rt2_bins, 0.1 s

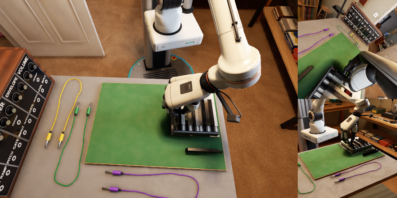R 647 -106 946, -8 12 -99, -23 -97 -10, 6, tips 21 52 176, 33 80 178, 8 79 178, -14 60 79, -31 60 72. Camera 894 -259 1545, -47 7 -88, 20 98 -3

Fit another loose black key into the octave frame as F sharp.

0 128 129 126 120 126 129 255 128 128 128 128 128 128 128 128 128 128 128 128 128 128 128
